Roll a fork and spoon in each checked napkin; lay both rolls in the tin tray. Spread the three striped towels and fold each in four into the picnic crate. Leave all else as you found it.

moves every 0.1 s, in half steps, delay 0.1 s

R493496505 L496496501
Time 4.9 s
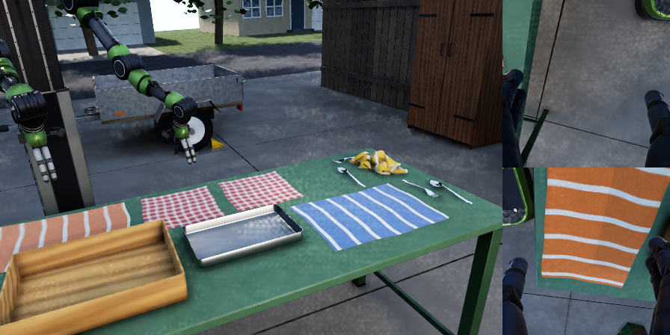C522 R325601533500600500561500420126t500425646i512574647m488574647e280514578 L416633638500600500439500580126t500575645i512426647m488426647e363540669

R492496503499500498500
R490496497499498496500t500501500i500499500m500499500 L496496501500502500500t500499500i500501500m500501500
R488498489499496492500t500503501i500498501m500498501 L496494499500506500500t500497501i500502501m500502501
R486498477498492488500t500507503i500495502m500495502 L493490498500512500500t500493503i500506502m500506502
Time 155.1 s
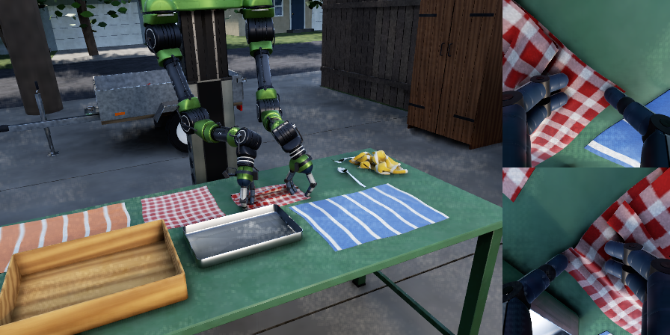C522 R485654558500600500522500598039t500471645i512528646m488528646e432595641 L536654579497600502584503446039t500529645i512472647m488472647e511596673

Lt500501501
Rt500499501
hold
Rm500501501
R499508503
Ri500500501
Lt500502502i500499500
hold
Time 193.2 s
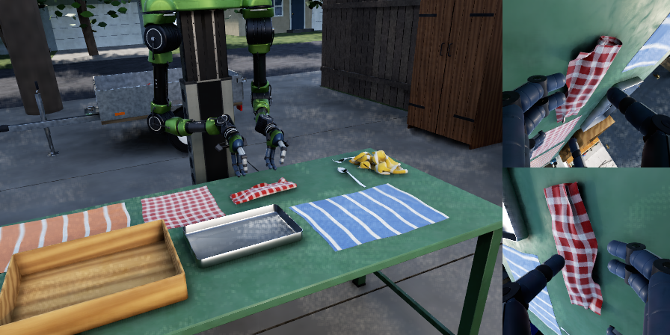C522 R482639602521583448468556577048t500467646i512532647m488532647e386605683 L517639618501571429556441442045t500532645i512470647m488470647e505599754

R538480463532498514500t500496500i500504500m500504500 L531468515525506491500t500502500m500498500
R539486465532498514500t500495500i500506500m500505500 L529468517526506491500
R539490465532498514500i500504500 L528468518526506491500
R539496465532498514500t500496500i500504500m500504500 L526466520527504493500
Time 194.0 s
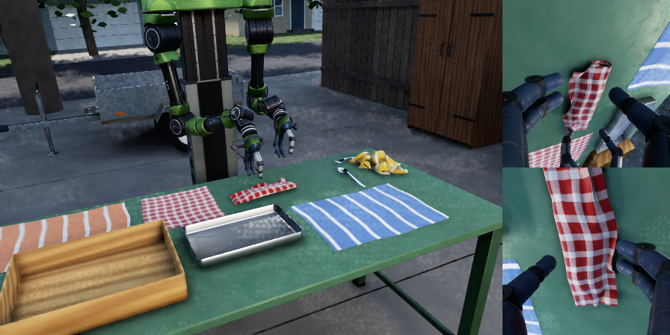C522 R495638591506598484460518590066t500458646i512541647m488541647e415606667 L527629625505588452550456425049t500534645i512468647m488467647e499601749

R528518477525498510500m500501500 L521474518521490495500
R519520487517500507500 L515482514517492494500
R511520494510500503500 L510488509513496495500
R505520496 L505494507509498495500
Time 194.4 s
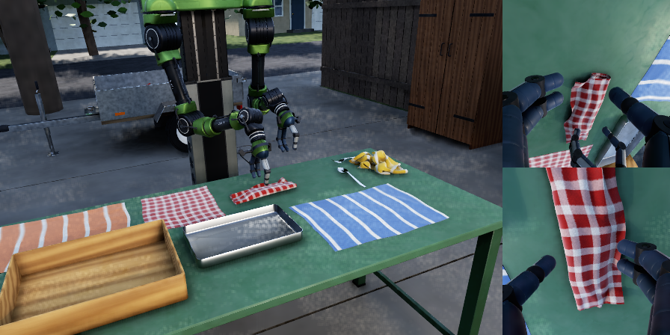C522 R500641587500600498459502591067t500457646i512541647m488542647e425603658 L531625627510593463552464423049t500534645i512467647m488467647e500603744

R501522497502500499500 L503496503507498495500
R501524497 L503496501505498496500
R500526500502500499500 L503498501506498498500
R500522500
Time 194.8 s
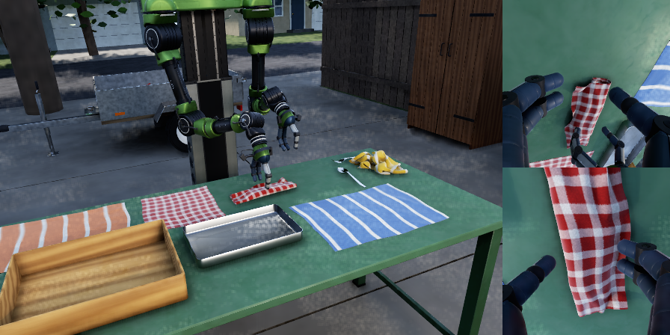C522 R500645587500600500459500591067t500457646i512541647m488542647e426602657 L532625628512594467552466422049t500534645i512467647m488467647e501603741

R498516501
hold
hold
R499500503
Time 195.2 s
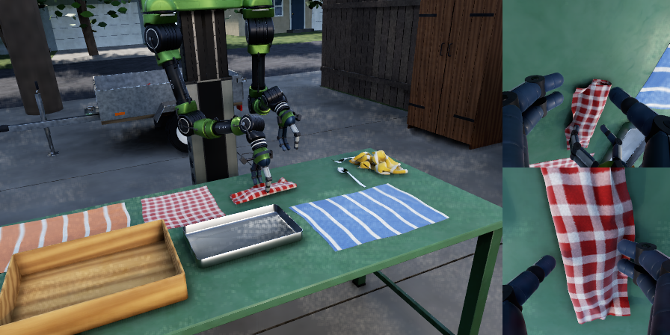C522 R500648587500600500459500591067t500457646i512541647m488542647e426602657 L532625628513594469553467422049t500534645i512467647m488467647e501604740

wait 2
R498502501
R498506501
R499510503
R499512503
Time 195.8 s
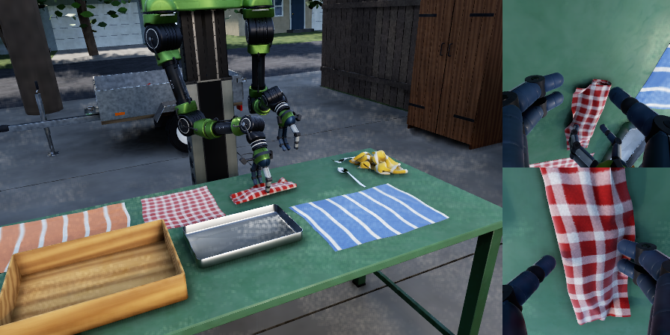C522 R500648587500600500459500591067t500457646i512541647m488542647e426602657 L532625628513594469553467422049t500534645i512467647m488467647e501604740

R499514503
R499514503
R499514503
R498512501
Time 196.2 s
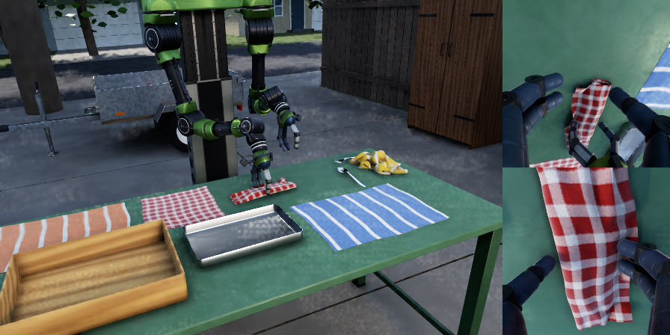C522 R500651587500600500459500591067t500457646i512541647m488542647e426602657 L532625628513594469553467422049t500534645i512467647m488467647e501604740

hold
R498502501
hold
hold
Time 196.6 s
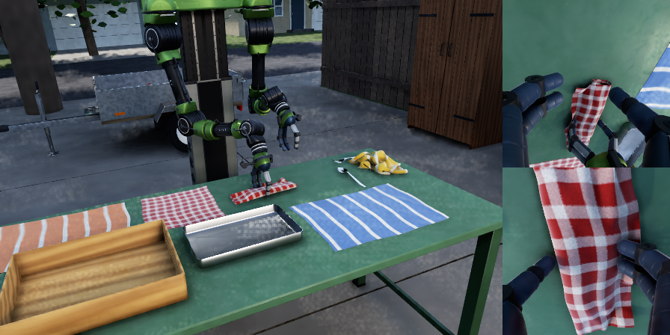C522 R500652587500600500459500591067t500457646i512541647m488542647e426602657 L532625628513594469553467422049t500534645i512467647m488467647e501604740

Rt500502500i500498500m500498500
Rt500506500i500496500m500496500
R499500503t500502500i500499500m500499500
Rt500505500i500496500m500496500
Rt500501500i500499500m500499500
Rt500505500i500496500m500496500
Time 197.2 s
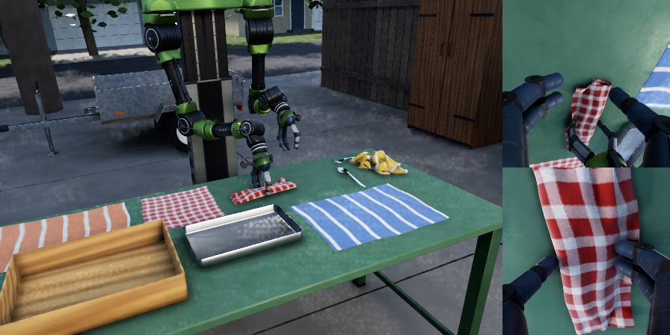C522 R500652587500600500459500591059t500462646i512538647m488539647e426602657 L532625628513594469553467422049t500534645i512467647m488467647e501604740

Rt500508498i500493499m500493499
Rt500507499i500494499m500494499
Rt500507499i500494499m500494499
R497498503i500496500m500496500
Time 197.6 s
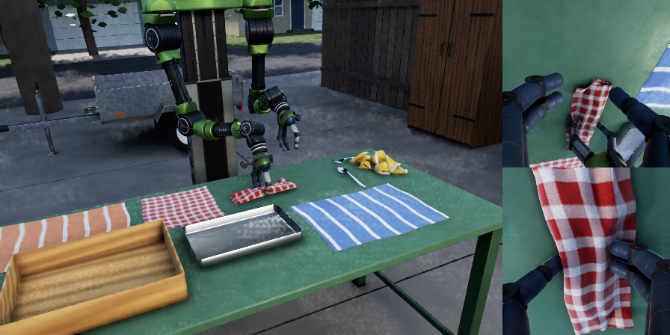C522 R500652587500600500459500591046t500469644i512532646m488533646e426602657 L532625628513594469553467422049t500534645i512467647m488467647e501604740

Rt500502500
Rt500498501i500500501m500500501
R497498503t500497501i500500501m500500501
R498498505
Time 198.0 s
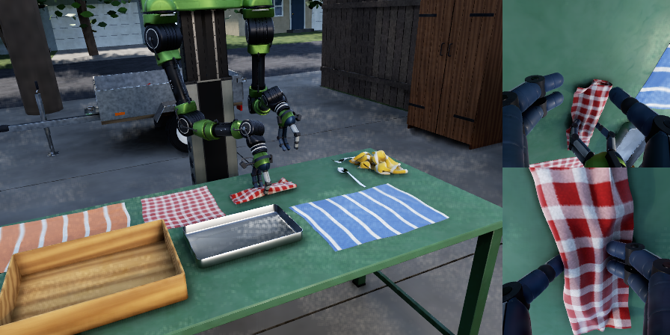C522 R500652587500600500459500591042t500471645i512530646m488530646e425602657 L532625628513594469553467422049t500534645i512467647m488467647e501604740

R498500505t500501500i500499500
Rt500505499i500496499m500497499
R497500503t500508499i500494499m500494499
R498498505t500509498i500493499m500493499
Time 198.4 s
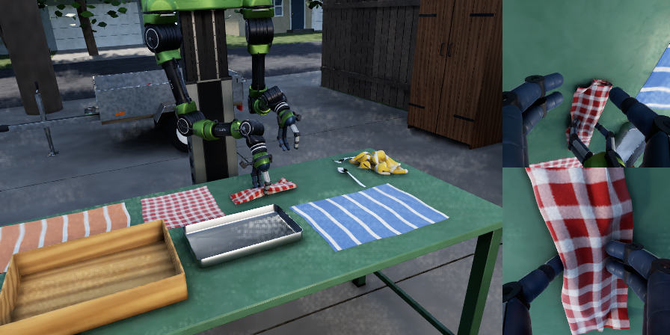C522 R500653588500600500459500591039t500472645i512528646m488529646e425603658 L532625628513594469553467422049t500534645i512468647m488467647e501604740

R498498505t500507498i500494499m500494499
Rt500506499i500494499m500494499
Rt500505499i500495499
Rt500504500m500496500
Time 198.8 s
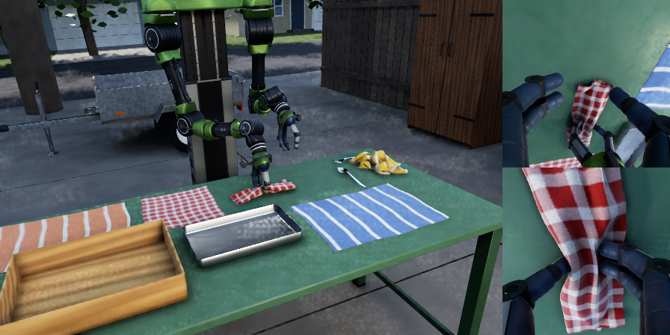C522 R500653588500600500459500591024t500481643i512521645m488522645e425603658 L532625628513594469553467422049t500534645i512467647m488467647e501604740

R497500503t500504500i500496500m500496500
hold
Rt500503500i500496500m500496500
R497498503t500504500
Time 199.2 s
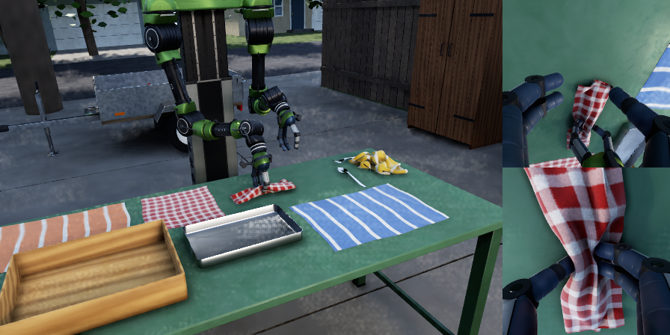C522 R500653589500600500459500591016t500485643i512517645m488518645e425603658 L532625628513594469553467422049t500534645i512467647m488467647e501604740

Rt500504499i500497499m500497499
Rt500504499i500496499m500496499
R499500503
hold
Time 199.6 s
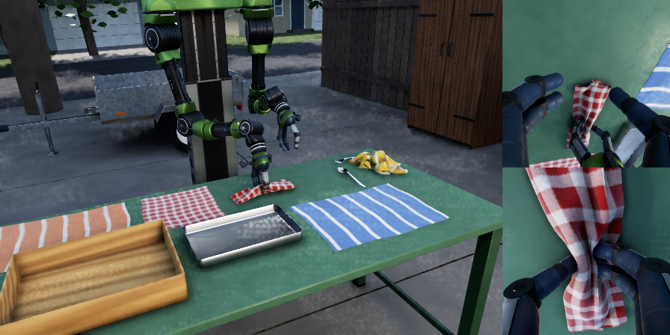C522 R499653589500600500459500591010t500487643i512515645m488514644e424603658 L532625628513594469553467422049t500534645i512467647m488467647e501604740

Rt500503499
hold
hold
Rm500499500
hold
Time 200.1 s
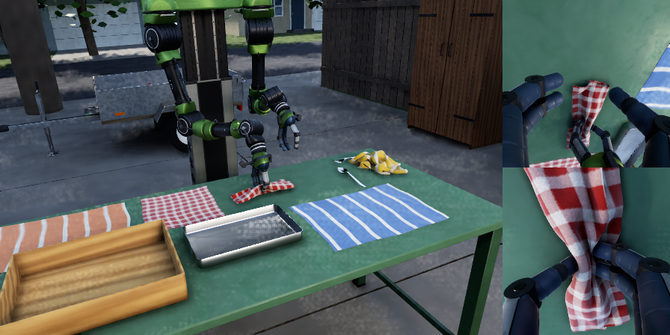C522 R499653589500600500459500591009t500488643i512515645m488513644e424603658 L532625628513594469552467422049t500534645i512467647m488467647e501604740

Ri500496499
hold
hold
hold
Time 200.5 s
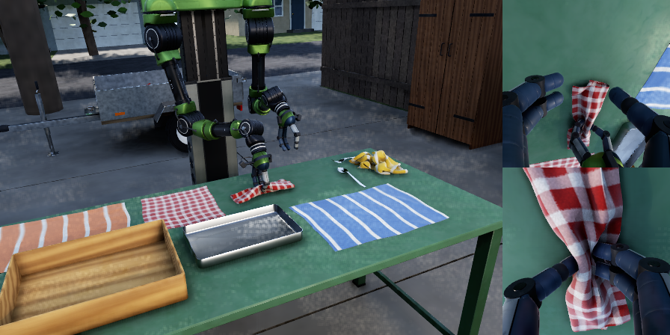C522 R499653589500600500459500591009t500488643i512514645m488513644e424603658 L532625628513594469553467422049t500534645i512467647m488467647e501604740

hold
hold
hold
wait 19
R499498503
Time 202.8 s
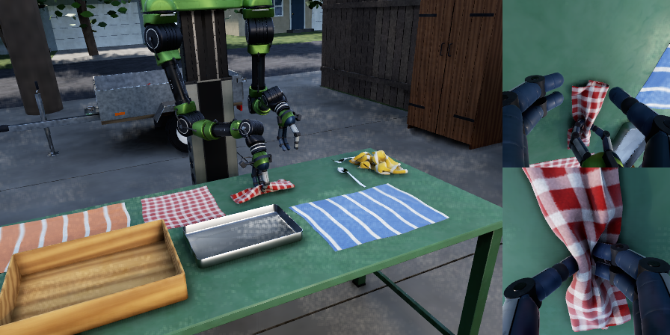C522 R499653589500600500459500591009t500488643i512514645m488513644e424603658 L532625628513594469553467422049t500534645i512467647m488467647e501604740

R499496503
R499492503
R498488501
R498484501m500499500
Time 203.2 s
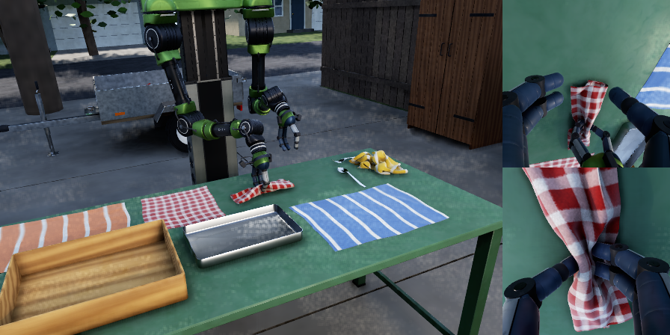C522 R499652589500600500459500591008t500488643i512513645m488512644e424603658 L532625628513594469553467422049t500534645i512467647m488467647e501604740

R498480501t500503500
R498478501i500498500m500499500
R498474501m500498500
R500470500498500501500t500502499i500498500
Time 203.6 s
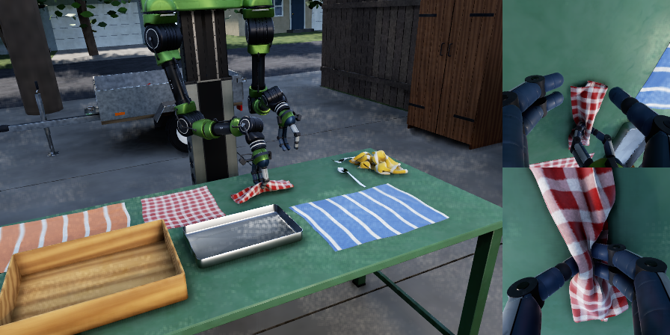C522 R499649589500600500459500591003t500491643i512511644m488512644e424603658 L532625628513594469553467422049t500534645i512467647m488467647e501604740

R499466498496502499500i500498500m500498500
R499462498495502498500t500502500i500498500m500498500
R497458497493502498500t500502500
R497460497495502498500i500498500m500498500
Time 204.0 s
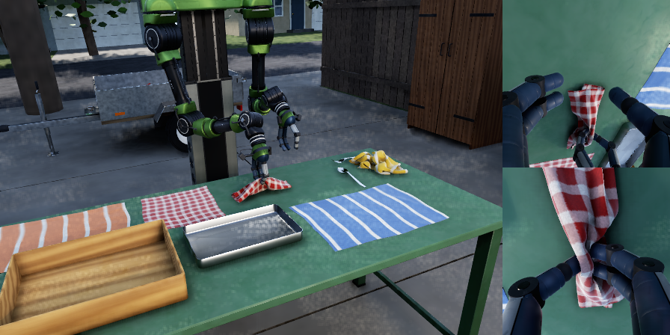C522 R499644589501600498460502592001t500492643i512509645m488510645e425603658 L532625628513594469553467422049t500534645i512467647m488467647e501604740

R497466497495502498500t500503499
R497478499i500497499m500497499
Rt500503499
hold
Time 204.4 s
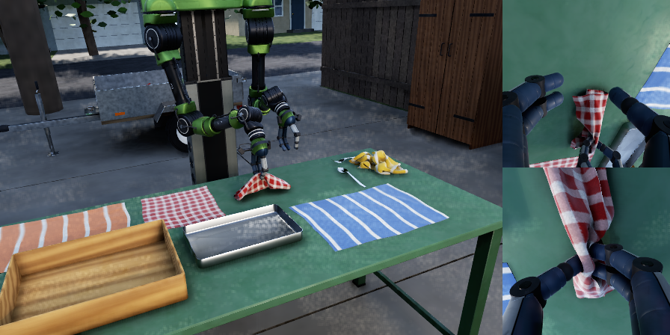C522 R499639588502600495461505592000t500493643i512509645m488509645e425603658 L532625628513594469553467422049t500534645i512467647m488467647e501604740

hold
hold
hold
hold
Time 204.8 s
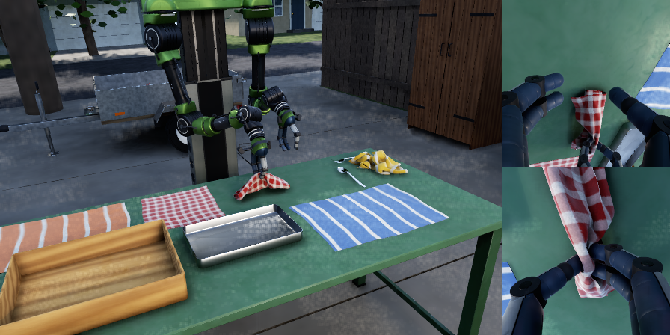C522 R499639588502600495461505592000t500493643i512509645m488509645e425603658 L532625628513594469553467422049t500534645i512467647m488467647e501604740

hold
R498496501
Rt500507497i500494498m500494498
R498494501t500509496i500493497m500493497
R498492501i500493497
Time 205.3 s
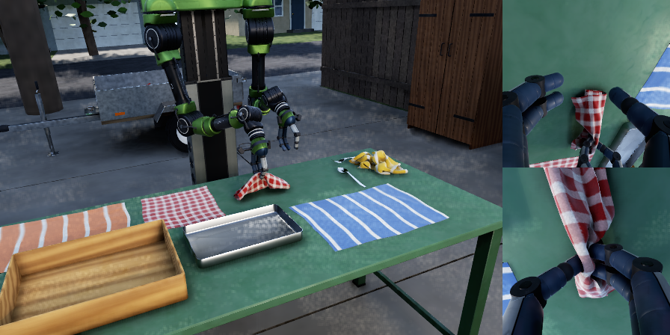C522 R499638588502600495461505592000t500493643i512508645m488509645e425603658 L532625628513594469553467422049t500534645i512468647m488467647e501604740

R498490501i500493497m500493497
R497488499
R497488499
R497486497
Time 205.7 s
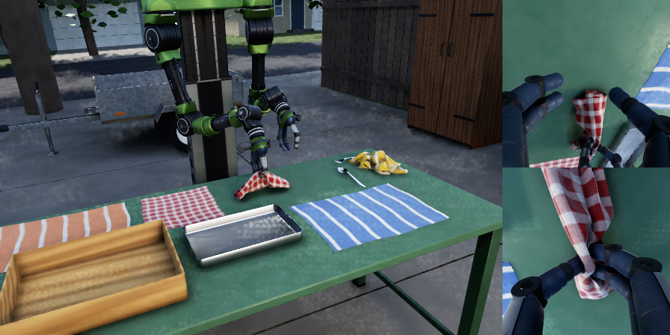C522 R499637588502600495461505592000t500494643i512508645m488508645e425603658 L532625628513594469553467422049t500534645i512467647m488467647e501604740

R499484496
R498482494
R498482494
R495482493498500501500
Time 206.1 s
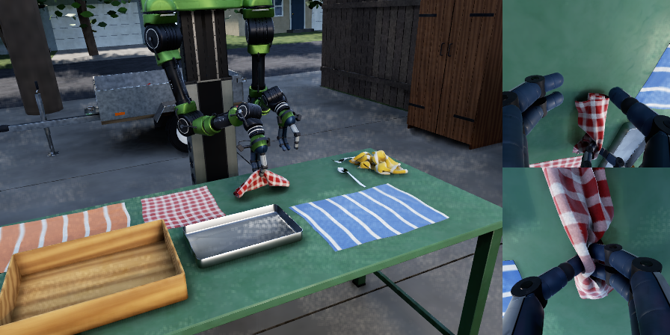C522 R499635587502600495461505592000t500494643i512508645m488508645e425603658 L532625628513594469553467422049t500534645i512467647m488467647e501604740

R495480491
R496478489497502499500
R495476487497502499500
R495474487497502499500
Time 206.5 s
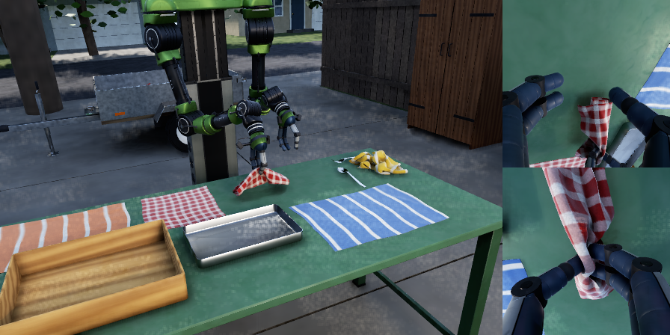C522 R498632585502600494461506592000t500494643i512508645m488508645e426602657 L532625628513594469553467422049t500534645i512467647m488467647e501604740

R495472485497502499500
R497472484497502499500
R497476486
R499480490497500499500
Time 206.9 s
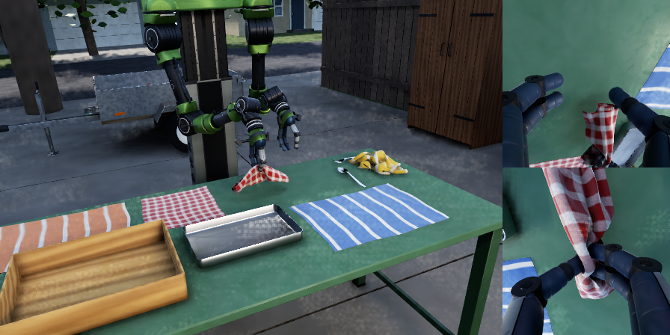C522 R498628583503600493462507592000t500494643i512508645m488508645e427602655 L532625628513594469553467422049t500534645i512467647m488467647e501604740

hold
hold
hold
hold
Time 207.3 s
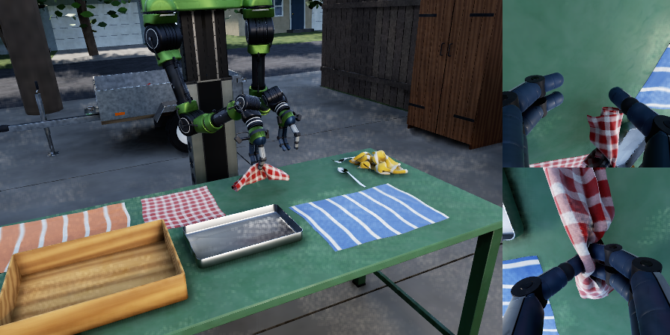C522 R498626581503600492462508592000t500494643i512508645m488508644e428601654 L532625628513594469553467422049t500534645i512467647m488467647e501604740

hold
hold
R497498499
R496498495
R493496487497502499500
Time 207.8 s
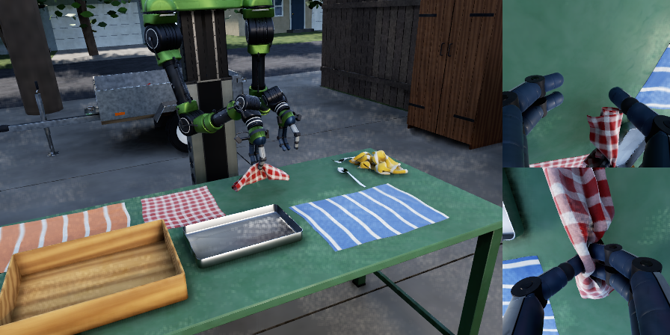C522 R498626581503600492462508592000t500494643i512508645m488508644e428601654 L532625628513594469553467422049t500534645i512467647m488467647e501604740

R490494478
R485492469497502497500
R482492462497502497500
R481492452495502498500
